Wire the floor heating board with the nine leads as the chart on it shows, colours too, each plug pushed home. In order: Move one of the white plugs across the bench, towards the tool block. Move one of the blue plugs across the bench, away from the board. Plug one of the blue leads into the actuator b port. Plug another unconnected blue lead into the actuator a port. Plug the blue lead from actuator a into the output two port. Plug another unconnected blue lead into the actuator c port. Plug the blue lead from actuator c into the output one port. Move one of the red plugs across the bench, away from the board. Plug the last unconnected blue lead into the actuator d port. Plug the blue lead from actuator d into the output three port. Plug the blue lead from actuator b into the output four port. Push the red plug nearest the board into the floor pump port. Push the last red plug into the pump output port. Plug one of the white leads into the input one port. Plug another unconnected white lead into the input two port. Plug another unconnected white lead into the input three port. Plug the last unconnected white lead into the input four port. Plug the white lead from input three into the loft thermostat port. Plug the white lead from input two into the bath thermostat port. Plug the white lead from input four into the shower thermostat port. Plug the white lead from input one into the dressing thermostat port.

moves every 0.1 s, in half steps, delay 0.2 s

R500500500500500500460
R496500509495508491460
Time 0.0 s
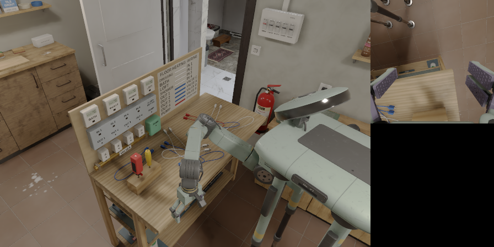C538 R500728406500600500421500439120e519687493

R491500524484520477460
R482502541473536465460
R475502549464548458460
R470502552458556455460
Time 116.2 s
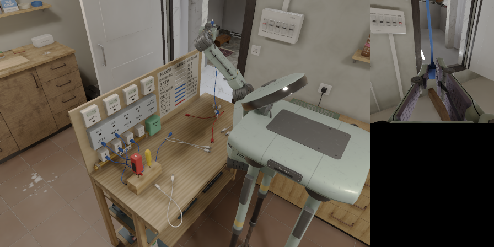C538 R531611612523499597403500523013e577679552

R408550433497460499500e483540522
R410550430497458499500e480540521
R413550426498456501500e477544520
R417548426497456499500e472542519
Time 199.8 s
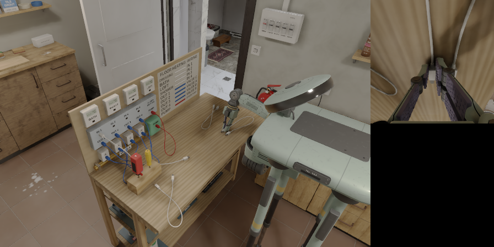C538 R567770591480597483565500424013e643729540

R461436469499506498500e488462512
R438436448495510496500
R424440438488516491500e460458530
R419442436481524488500e451432531
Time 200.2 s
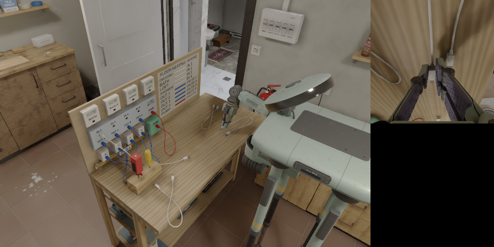C538 R563760588480597483564500423013e642723541

R413446435476528486500e444418528
R411448434472532488500e437434527
R410448437470536488500e436454526
R407450436466538490500e432464526
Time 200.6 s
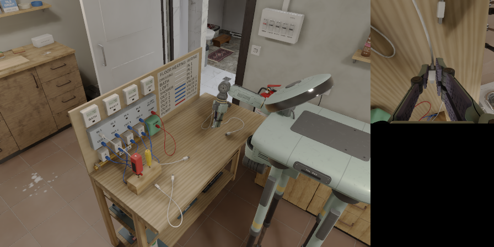C538 R545748574486596475549485414013e631710547

R406454439464538491500e437480523
R405454440463540492500e438500525
R401456442460542495500e443506522
R401458445458544499500e458508515
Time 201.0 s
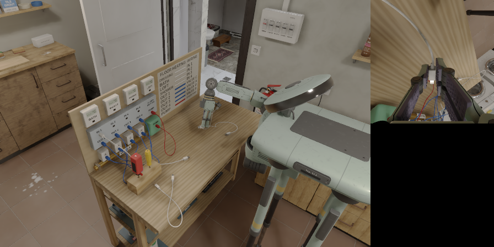C538 R522735558483587454518457412013e613701554

R399460446457544502500e465526516
R398462448457544506500e470562520
R394462449458544511500e468586521
R394466453460542514500e470574515
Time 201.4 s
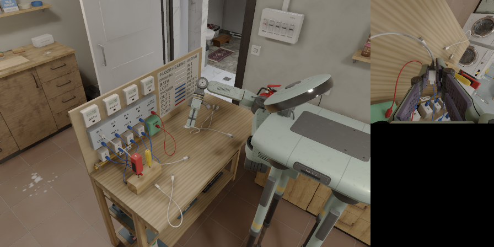C538 R500726545467570437490431428013e603707558

R390468455461542516500e477554509
R391470457463542519500e476556507
R391474460466540522500
R387476462469538523500
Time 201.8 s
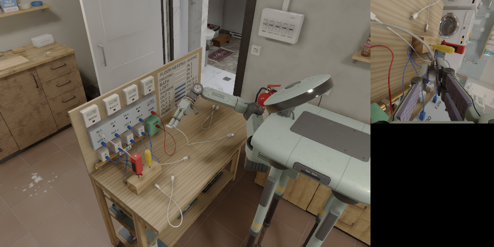C538 R479719535444549433480414454013e598717560

R385480465472536523500
R382482465474534522500
R385488470478528522500
R383492471481524523500
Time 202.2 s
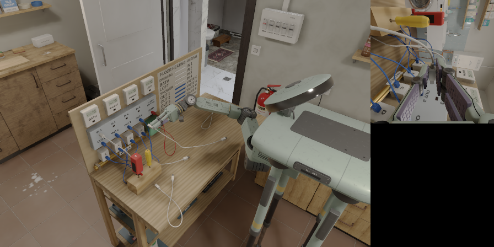C538 R451713525420521445485402484013e585727561

R385498477485518518500e412510491
R392504482489510513500e408518484
R414510495496504509500e420524482
R440514505e444522484
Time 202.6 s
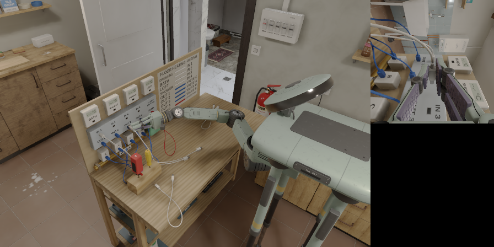C538 R429712519411504454496400498013e571729560

R469510506e472510491
Re492500498
R499500503
hold
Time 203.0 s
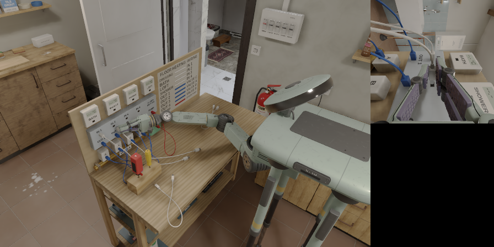C538 R415714518411500455500400500013e558733557

hold
hold
hold
hold
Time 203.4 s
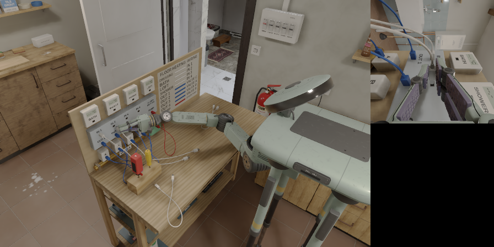C538 R415714519410500456500400500013e558733557

hold
R499500503500498500500
R494500506501494502500
R492500507503490501500
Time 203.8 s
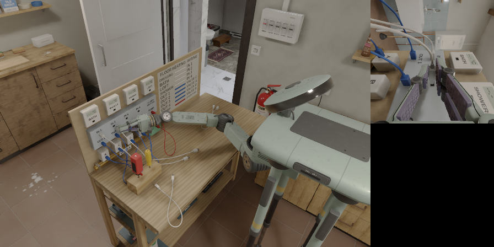C538 R415714519411500455500400500013e557733557

R492502507503490501500
R493500508
R494500506
R494500506
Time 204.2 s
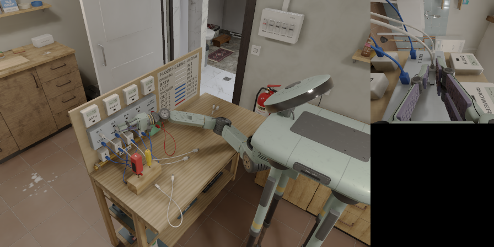C538 R413714520413500450501400498013e554738555

R495500503
R496500500
hold
R497498499
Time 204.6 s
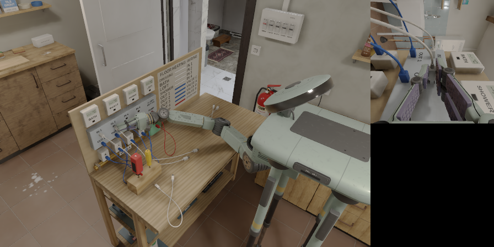C538 R412714521413500450501400498013e552739554

R496500500500498500500
R498500504500492500500
R498502508500486500500
R497502511500484500500
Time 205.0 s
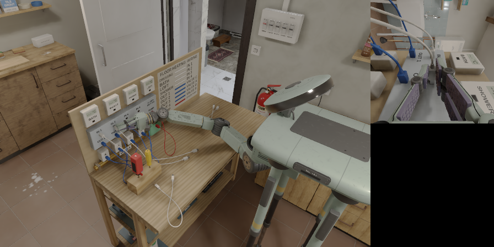C538 R412714521414500449501400498013e551739554

R497502511500490500500
R494502510499494498500
R492502514
R490502515500502500500
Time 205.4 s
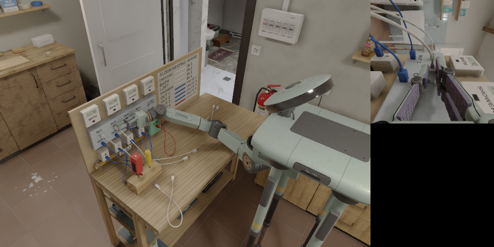C538 R412714523420500440502400498013e547742551

R491502517
R490502519
R488500523
R488500523
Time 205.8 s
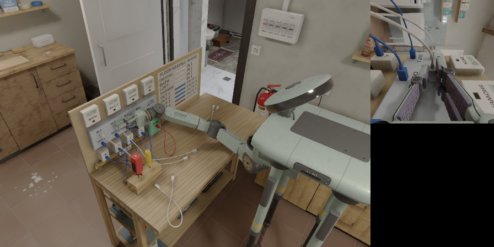C538 R411714524421500438501400498013e544741550

hold
R494502513
R495502507
R498502504
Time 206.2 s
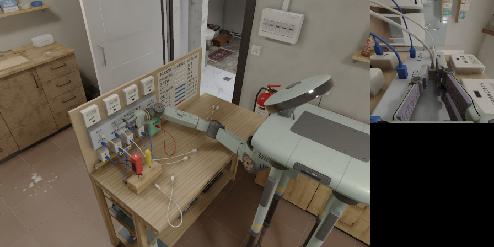C538 R410714525422500438501400498013e543741550

R500502500
R502502499
R502502499
hold
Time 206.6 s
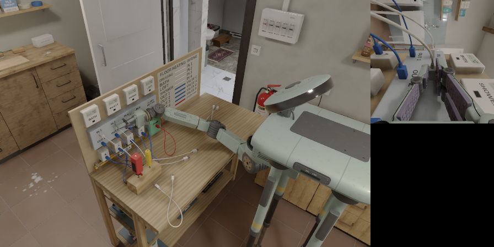C538 R410714524420500440502400499013e544741550

hold
R501502502
R501502502500500500514
hold
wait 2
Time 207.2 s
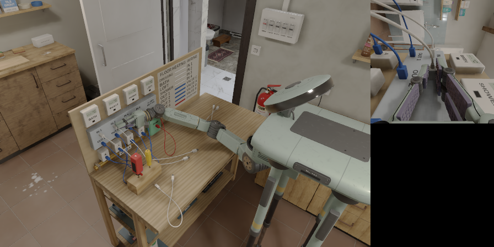C538 R410714524420499440502400499016e545742550

hold
hold
R504500502
R524500514501500497500
R549502525506502494500e549488525
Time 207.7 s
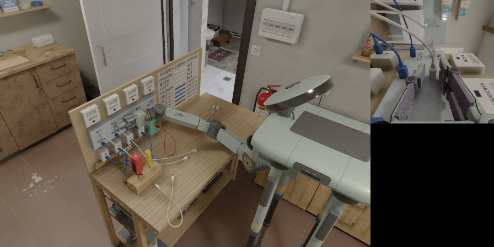C538 R410714524420500440502400499027e545742551

R577510517515510486500e594462542
R601520499526518478500e627420551
R609532480534524466500e634384540
R606542468537528460500e621358517
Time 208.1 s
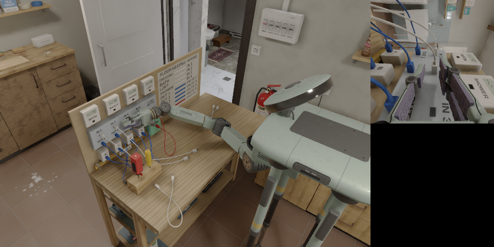C538 R420715528418507444496400493027e557738556

R600546458537530453500e589342494
R595550452534532448500e548360479
R587554447534536443500e503380470
R586558441531540438500e457408470
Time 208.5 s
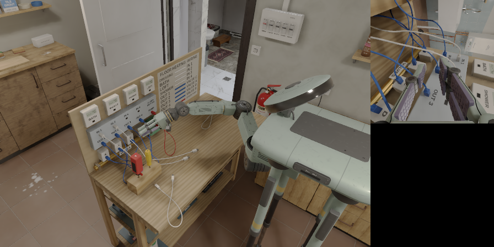C538 R444723522416543468465411471027e583709560

R577556434527540438500e410450476
R571560426523538436500e367484478
R562564420518536436500e338516472
R555564415513534439500e335530460
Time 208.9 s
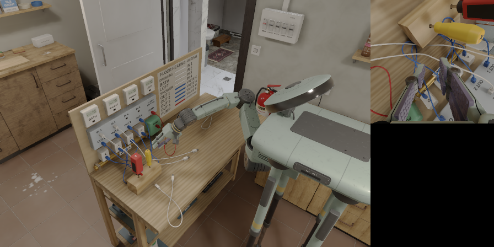C538 R463736509439579504424442470027e577689555

R549568413507532445500e355516446
R542568418505526453500e381510442
R533558437501518467500e416516454
R522546459499512482500e453518474
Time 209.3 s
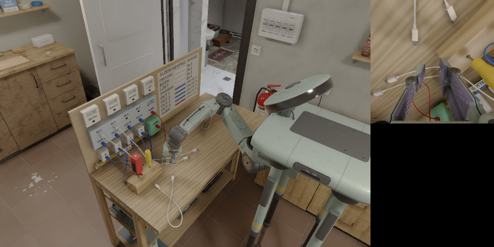C538 R475751492481595524402483490027e545693547

R512526481499506491500e480508489
R505508493e494504497
hold
hold
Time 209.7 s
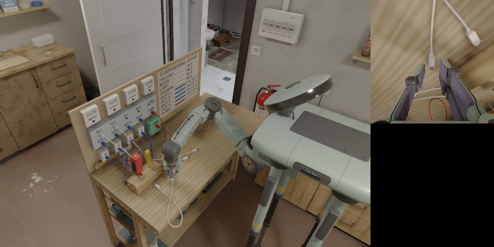C538 R481761483500596527400500500027e533695540

R502522499
R502542496498498501500
R501540497
R500526500500500500500
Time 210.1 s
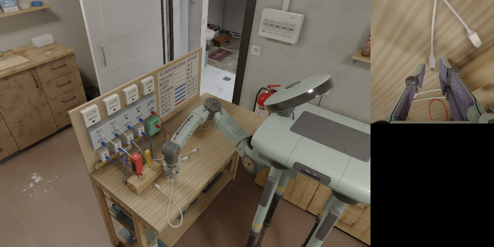C538 R481762482500596526400500500027e532696540

R500516500
R500510500500500500473
R500506500
hold
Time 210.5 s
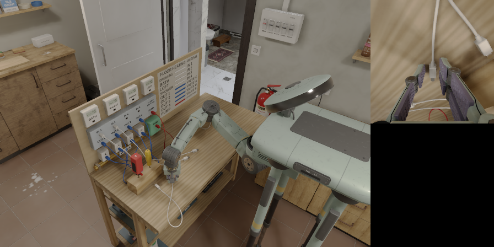C538 R481769482500597526400500499027e531700541

hold
hold
hold
R500494500
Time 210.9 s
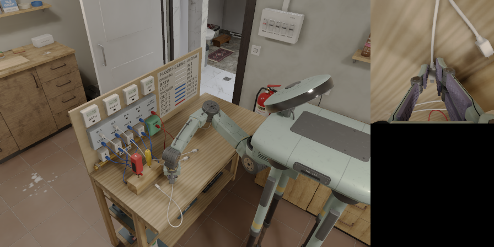C538 R481770482500597526400500499014e531700541

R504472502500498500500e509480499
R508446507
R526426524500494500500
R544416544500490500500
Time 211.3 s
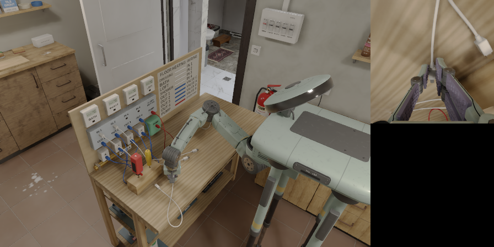C538 R482766483500597526400500498014e533697541

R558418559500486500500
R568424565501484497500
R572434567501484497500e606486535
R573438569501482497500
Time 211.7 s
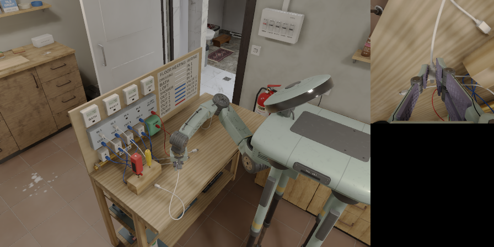C538 R490750491497597525400499491014e547692547

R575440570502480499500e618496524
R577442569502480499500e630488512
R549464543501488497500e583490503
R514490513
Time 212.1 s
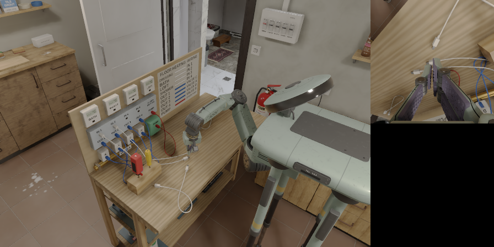C538 R506736506493597525403499477000e572691555

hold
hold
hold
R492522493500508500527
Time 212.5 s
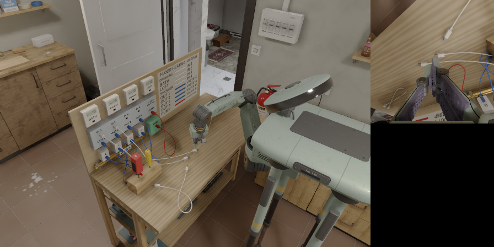C538 R512731511493597525404500472000e582690555

R482546485500518500500
R471568475500532500500
R465580467500544500500
R460584463500548500500
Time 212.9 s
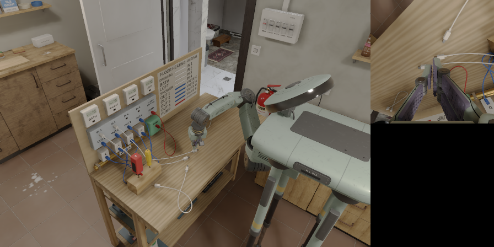C538 R509738509496597526402500482009e576689554

R461578465499544503500
R469564471499532503500
R482546481498518501500
R491524489
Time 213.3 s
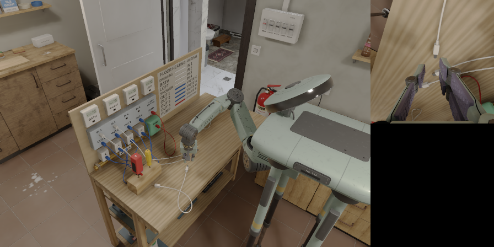C538 R502754502504596526401501512027e562688552

R498508497
R500500500
R500500500501500502500
R500500500
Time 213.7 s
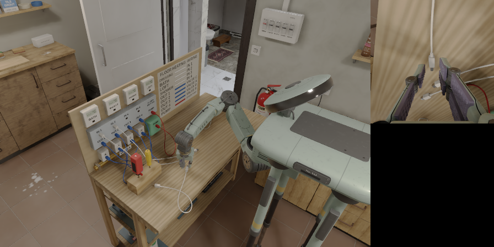C538 R499760499506597525402501521027e556690551

hold
R500502500
R502514499500498500500e499498498
R503528498
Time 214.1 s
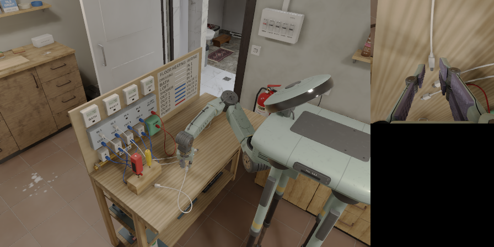C538 R499761499505597526402500521027e556690551

R503536498500498500500
R502536499
R500524500
R499514498500500500473
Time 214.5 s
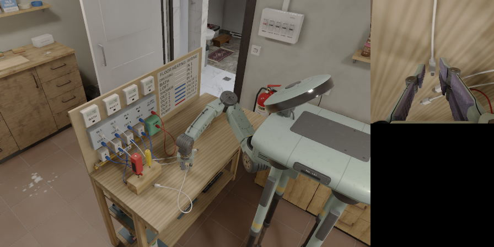C538 R500766499505597526402500519027e555692551

hold
hold
hold
hold
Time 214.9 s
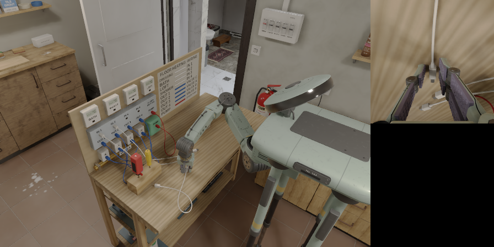C538 R500770499505596526402500519024e554694551

hold
R501496502
R502472503
R505444509
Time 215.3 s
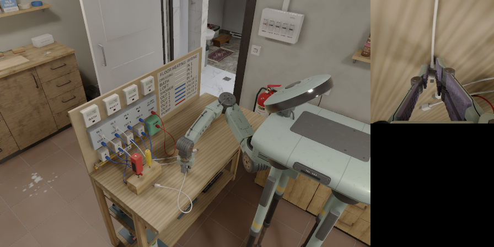C538 R500770499505596526402500519013e554694551

R520424526500496500500
R536416546499492498500
R549418564499488498500e608480514
R558426575500482500500
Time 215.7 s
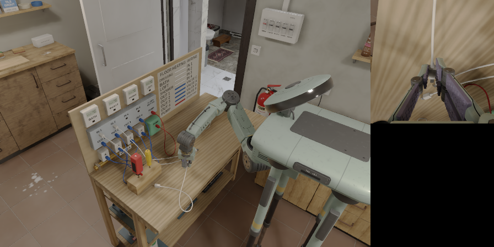C538 R502759501504597526402499518013e560690552

R564432578502476499500
R568438581501472497500
R569444583501470497500e627510488
R573446585502468499500e634502473
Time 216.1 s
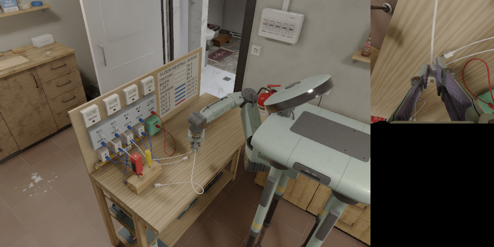C538 R514742517500597525400499504013e586689555

R571448579502468499500e627498460
R571448579502466499500e621492446
R574446579502466499500e608500444
R578446577500466500500e597504441
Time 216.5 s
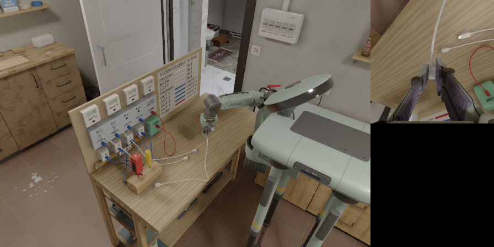C538 R531728537493597525403499477013e622691547

R576444574497468506500e591508438
R573440566494468513500e580516442
R565424548490470519500e561516453
R542416520489474520500e522522490
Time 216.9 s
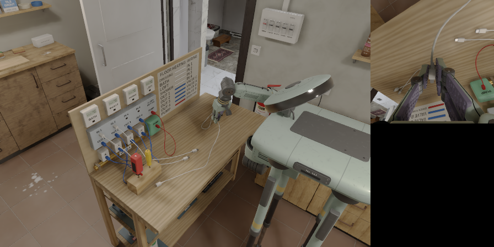C538 R548716553484597520412495454013e642694534

R490428478485476522500
R436450442481480523500
R408468429479488524500e460498535
R399478429477494527500e461500532
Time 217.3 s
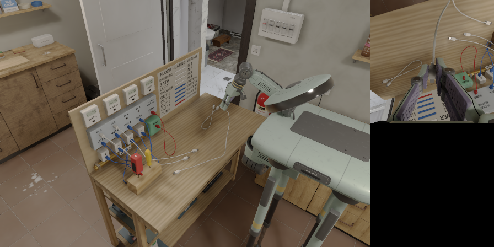C538 R553701555466594507423477440013e644697534

R393488435473498530500e461514537
R391494443473500530500e459522538
R386498448472500532500e456530540
R382502453471500533500e452538542
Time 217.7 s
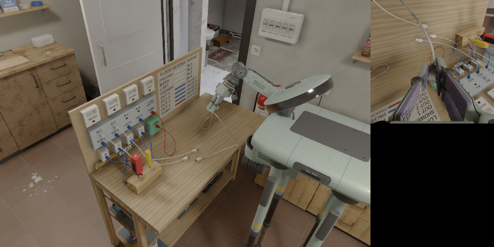C538 R532695540449586490433454442013e635697541

R382506460472500532500e445540541
R382508465472502532500e444548539
R379512471474502534500e439554538
R378514478474500534500e437556535
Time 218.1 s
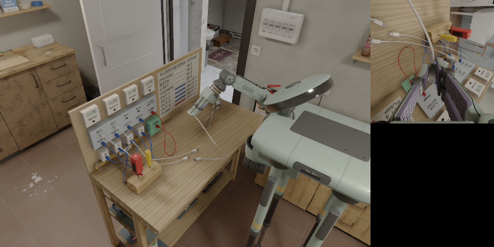C538 R507695531432568474447429453013e624703550

R379518487472500532500
R377522495473502530500
R380526501475502529500e421568523
R381530507477500527500e414576515
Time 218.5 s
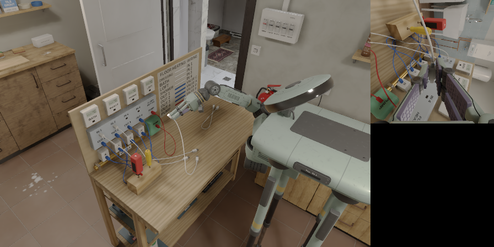C538 R481698526419544462466411470013e609715558

R384534515478500526500e412582507
R387538520479502524500
R391540527482502520500
R397540530485502518500
